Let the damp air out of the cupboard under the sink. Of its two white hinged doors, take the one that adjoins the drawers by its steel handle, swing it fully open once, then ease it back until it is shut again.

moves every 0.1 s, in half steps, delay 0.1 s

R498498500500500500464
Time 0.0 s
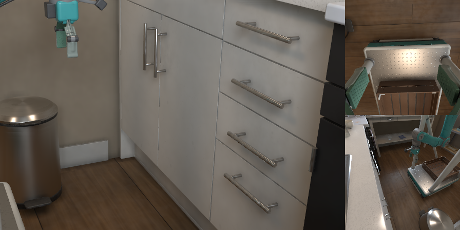C522 R435582553500600500544500410096

R505502514502500496500
R516508537505500491500
R526514562509500485500
R533518583510500479500
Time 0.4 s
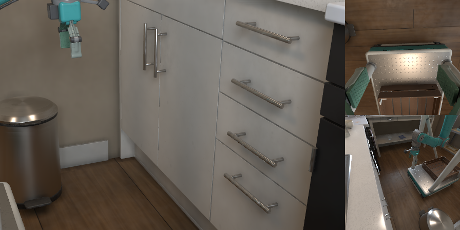C522 R437584559504600502544500410091

R536522595512500477500
R536522599514500476500
R536522601513500475500
R537522603515500474500
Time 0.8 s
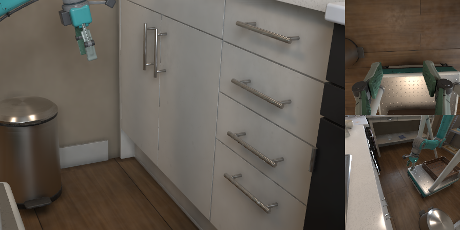C522 R445589580521597509544499410060

R537522603515498474500
R536522601513498475500
R536522601513500475500
R536520601515500474500
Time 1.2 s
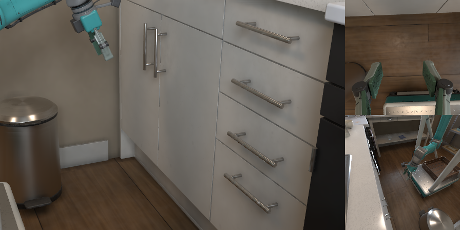C522 R453595602538591518544499410060

R536520601515500474500
R540520600513498475500
R542520598514498476500
R546520594514500476500
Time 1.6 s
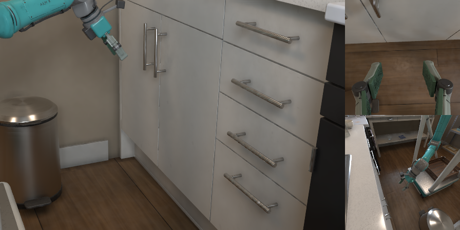C522 R461600624554580526544499410060

R547520586512500477500
R546516574512498479500
R542512554510498483500
R538510536507500487500
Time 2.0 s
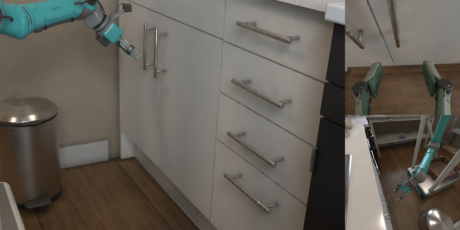C522 R471605642565569532544500410060

R528506519505500491500
R513500507
hold
hold
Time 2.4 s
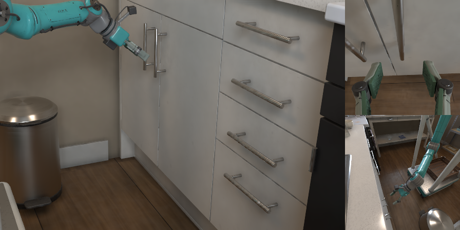C522 R476606646569564534544500410060

hold
hold
R500496498
R500494496
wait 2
R502498502500500500489
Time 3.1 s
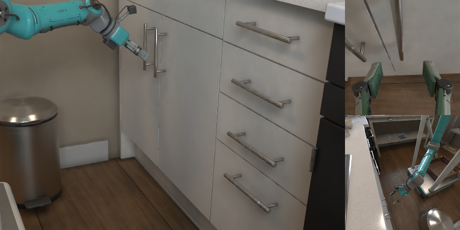C522 R476606645569564534544500410060

R521500512
R542504522500500500478
R551506525
R549504523500500500477
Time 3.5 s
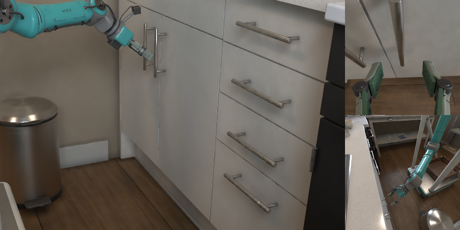C522 R481607648569564534544500410055

R538502518
R527500513
R513500507
hold
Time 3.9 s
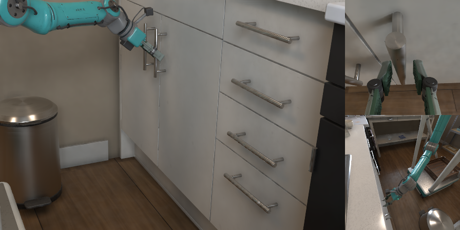C522 R490608653569564534544500410032

hold
R500496498500500500468
hold
hold
hold
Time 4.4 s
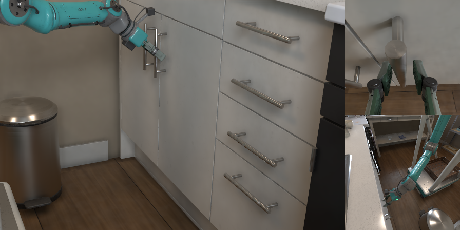C522 R490608653569565534544500410032

hold
hold
hold
hold
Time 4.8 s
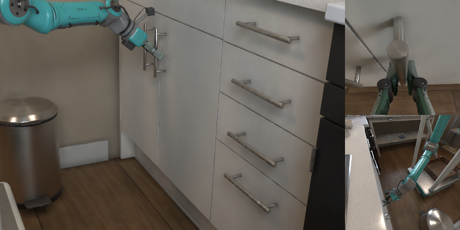C522 R490608653569565534544500410011

R500498498
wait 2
R485498487500496498500
R468498477500492498500
R450498463500488500500
R439498452500484500500
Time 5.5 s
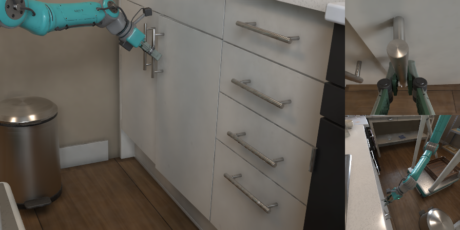C522 R487608651568564536547500412011

R429498437500480500500
R426498427500480500500
R429498419500478500500
R435498416498478500500
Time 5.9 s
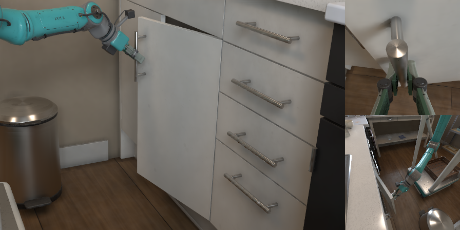C522 R472608638561564546560501420011

R441498412498478498500
R446498407500478498500
R452498402500478500500
R458500400498478500500
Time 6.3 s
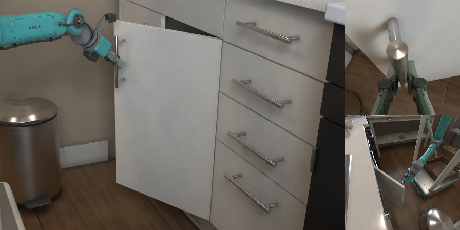C522 R459608620552564557573501432011

R465500397498478498500
R471500396500478498500
R480500400500480498500
R486500403498482498500
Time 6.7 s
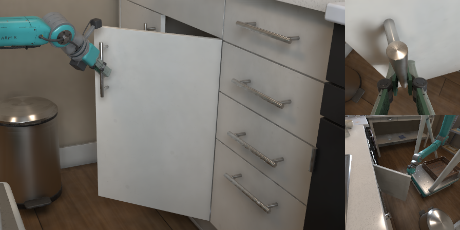C522 R451608598540564565585501447011

R493500408498484498500
R499500412498484498500
R501500415500484498500
R508500417500484498500
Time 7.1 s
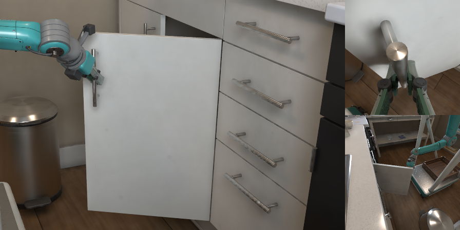C522 R449608577529564571592501461011

R510500417498484500500
R517500410498482500500
R524500403500478498500
R530500402500478498500
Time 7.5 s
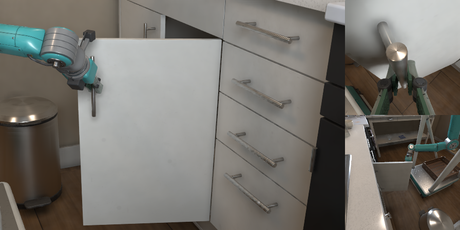C522 R451608559519564574597501475011

R533500410498480498500
R534500422498482498500
R533500432498484500500
R528500443498488500500
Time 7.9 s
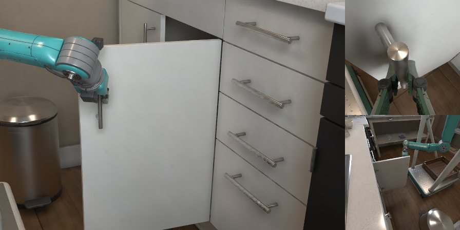C522 R458608539507564577600500491011

R525500453500490500500
R519500466500492500500
R513500475498494500500
R507500485
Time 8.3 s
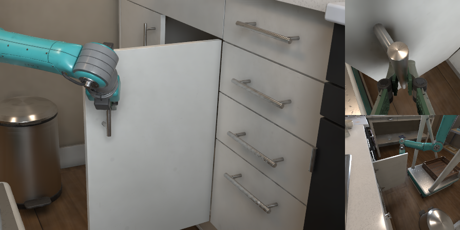C522 R464608529500564577600500500011

R503500490
hold
hold
R491500507498506500500
R479500528498510500500
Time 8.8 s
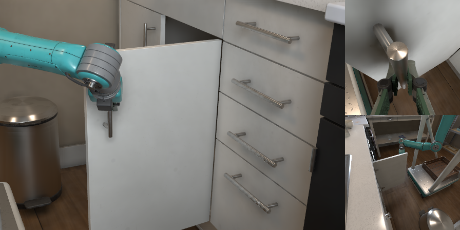C522 R465608529499564577600500501011

R463500554500516500500
R457500571500518500500
R456500585500518500500
R459500593502520500500
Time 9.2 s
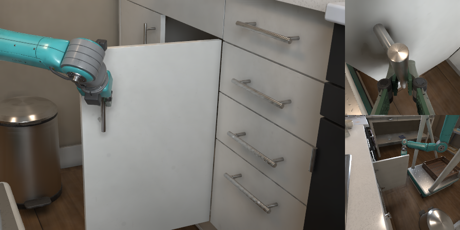C522 R459608538508565576599500490011

R464500598502522500500
R470500598502520500500
R479500593502518500500
R485502588502518500500
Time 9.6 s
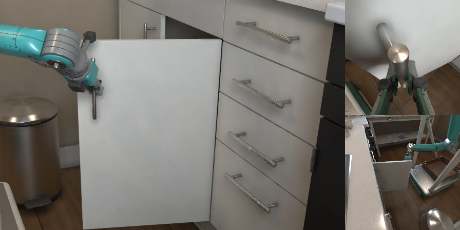C522 R451608559521565573596500473011

R493502585500518500500
R497502585500518500500
R501502586502518500500
R507502590502518500500
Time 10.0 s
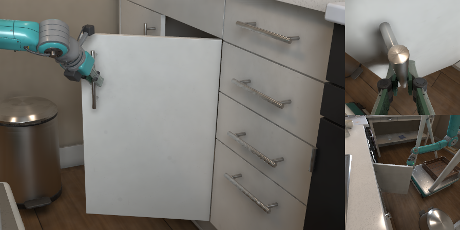C522 R449608578532565569591500458011

R511502593502518500500
R520502596502518500500
R526502600502520500500
R532502599502522498500
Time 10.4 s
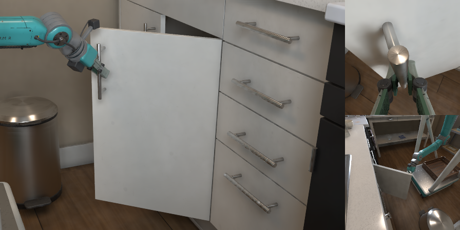C522 R451607598542565563583500445011

R538502599502520498500
R544502594500520500500
R549502589500520500500
R552502581500520500500
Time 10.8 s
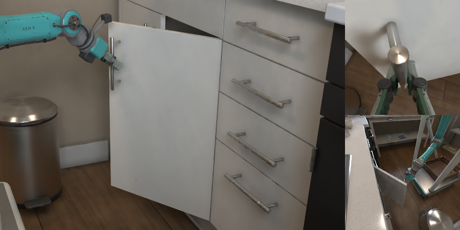C522 R459607620553564555572500431011

R554502573500518500500
R553502565500516500500
R552502557502516500500
R551502549502514500500
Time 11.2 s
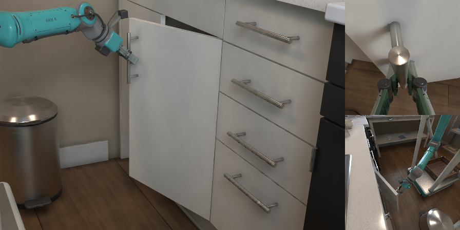C522 R471607637561564546560499420011

R549502543500512502500
R544502536500512502500
R539502530500510500500
R535502525500508500500
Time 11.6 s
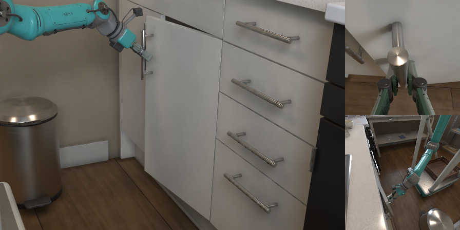C522 R481607647566564539551500414011

R530502521500508500500
R524502516500506500500
R519502510500504500500
R513502507500502500500
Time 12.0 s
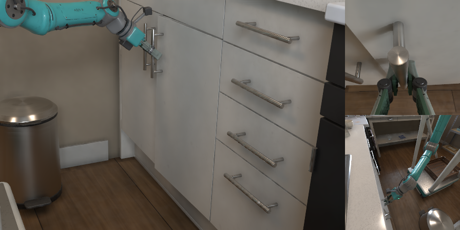C522 R489607652569564534545500411011

R508502503500502500500
R504502502
hold
hold
R502502500500500500529
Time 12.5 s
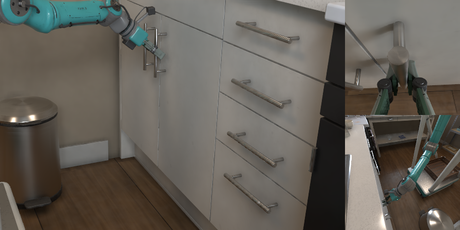C522 R491607653569564533543500410011

hold
hold
hold
hold
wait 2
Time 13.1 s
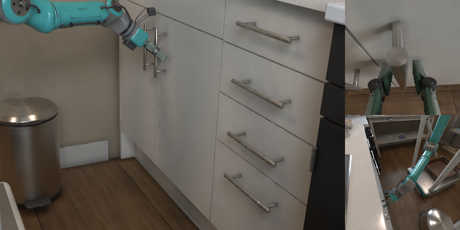C522 R491608653569564533543500410039

hold
R487498495500498500520
R470496485
R453494473500500500500
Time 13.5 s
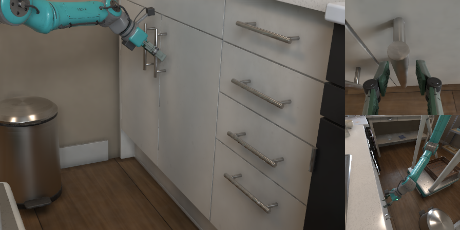C522 R489608653569564533543500410040

R438494462
R429490455
R424486447
R430482447
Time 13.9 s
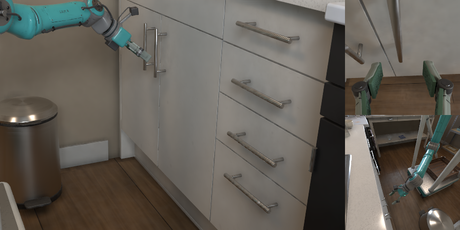C522 R476606644569564533543500410060

R438480448
R451480455
R466482463
R479488476
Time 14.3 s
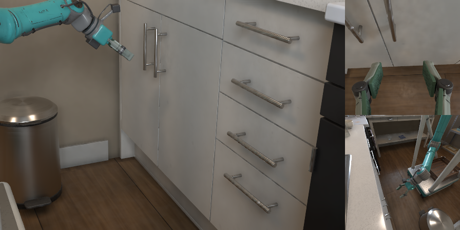C522 R463603634569564533543500410060

R491494489
hold
hold
hold
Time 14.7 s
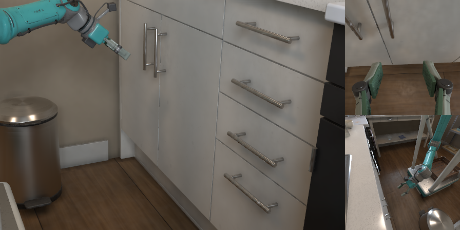C522 R462602632569564533543500410060

hold
hold
hold
hold
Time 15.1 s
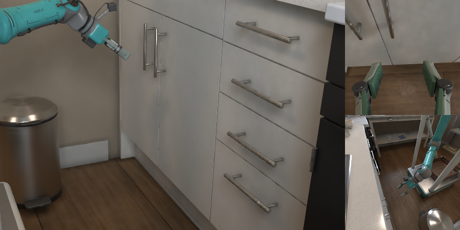C522 R462602632569564533543500410060

hold
hold
hold
hold
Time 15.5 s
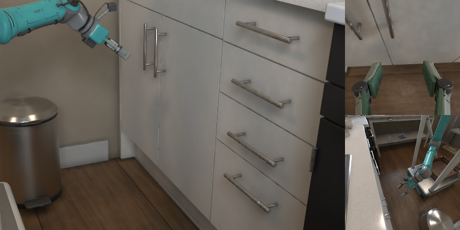C522 R462602632569564533543500410060

done
